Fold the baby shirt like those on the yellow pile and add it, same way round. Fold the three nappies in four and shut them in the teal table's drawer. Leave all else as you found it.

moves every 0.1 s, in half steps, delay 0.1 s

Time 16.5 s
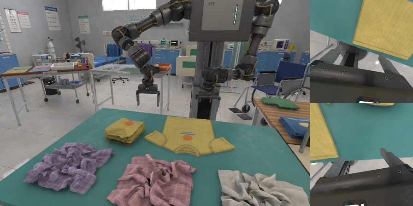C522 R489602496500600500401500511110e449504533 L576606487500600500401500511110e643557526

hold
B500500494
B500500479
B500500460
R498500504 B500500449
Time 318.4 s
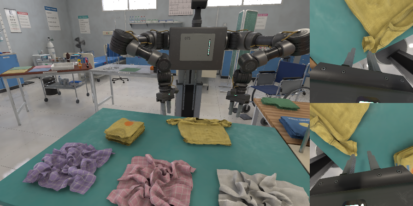C522 R516607474508599485437494422035e457509478 L610606469490599486447507585036e670509466

hold
hold
R503500491502504500500 L496500490502498498500
R507500481502506502500 L492500479
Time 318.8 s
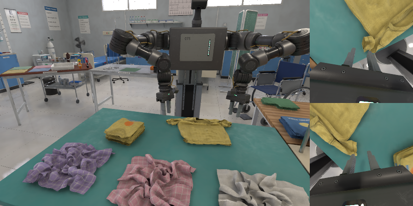C522 R516606474508599485437494422035e457509479 L610606468490599486447506585036e669509466

R509500468504510501500 L487500468504496497500
R512502464504512501500 L484502464504496499500
R513502457504514499500 L481502459504494499500
R513502457506514499500 L481502457504494497500
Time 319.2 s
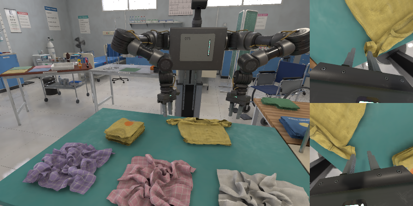C522 R518606468506599488432495427035e460508477 L607607463492599489445505584036e667509465

R513500453506516501500 L478500453506494497500
R514502449506518501500 L477502449506494497500
R516502447504518501500 L477502445506494497500
R518504446506518501500 L476504443504494497500
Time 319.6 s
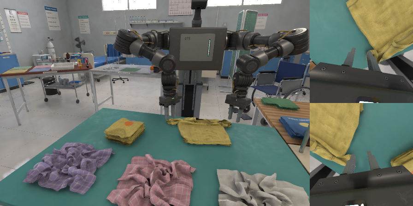C522 R521607459505599491425498434035e464508475 L604607454494599492442503582036e662509463

R518502446507518503500e544500483 L475502443504494497500e456496489
R518504446507520503497e544498483 L473504446504494497497
R518502446504520501500 L473502446506494497500
R518504448504518501500 L475502447506494497500
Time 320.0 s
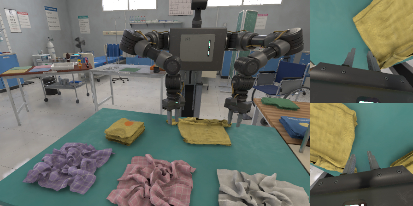C522 R524607449503600495417499444033e471509472 L599608443496600495439502579036e654509461

R516506451504516501500 L476504451504494497500
R515506453505516503500 L476504453503494495500
R513504457504514501500 L478506455504494497500
R514504463502512502500 L479504459504494497500
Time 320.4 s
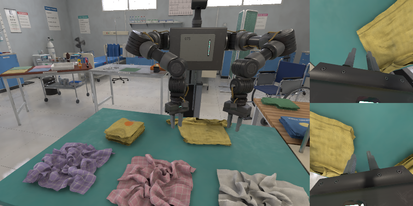C522 R527608440501600498412500453032e479510470 L594608434498600498436500577033e645510459

R513504469502510502500 L482506466
R512506474502510502500 L481504473502498498500
R509506482 L486506478
R506506489500504502500 L489506484500498498500
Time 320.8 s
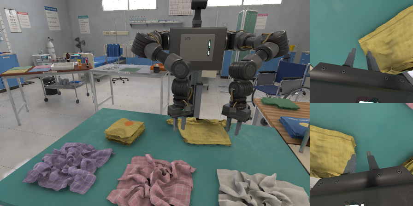C522 R530609434500600500409500459032e486512468 L591609428499600500434500575033e636512459

R507508495 L490510491
R506510497 L491512495
R504514499 L493518495
R504518499 L493522495
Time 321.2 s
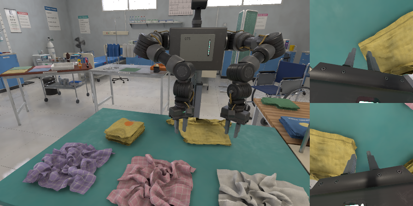C522 R531611433500600500408500460032e489514468 L589611426500600500434500575033e632513459

R504522501 L493526497
R504522499 L494526499
R504522499 L494524499
R504518499 L496522499
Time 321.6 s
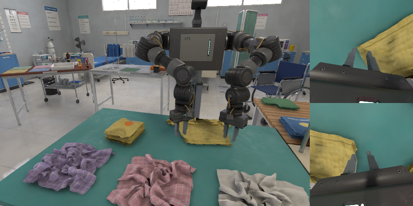C522 R531615433500600500408500460032e490516468 L588616425500600500434500575033e630517459

R502516502 L496520499
R500512500 L498514498
hold
R500502500 L500502500
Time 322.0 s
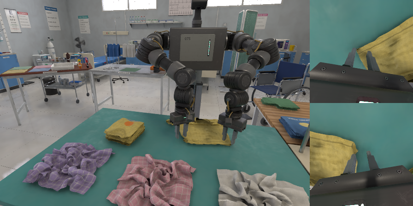C522 R532618433500600500408500460032e491519468 L587619425500600500434500575033e628520459

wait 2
R500502498
R499506494
R498510490e510500500
R498510488
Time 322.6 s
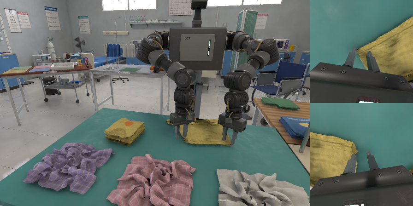C522 R532619433500600500408500460032e491519468 L587620425500600500434500575033e628520459

R498512488
R498512490
R496510490
R497508492
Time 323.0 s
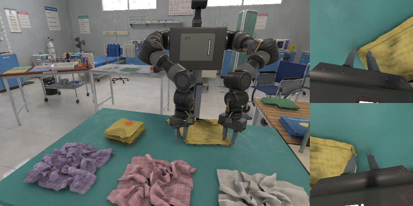C522 R531621431500600500408500460032e494520468 L587620425500600500434500575033e628520459

hold
R500502498
hold
hold
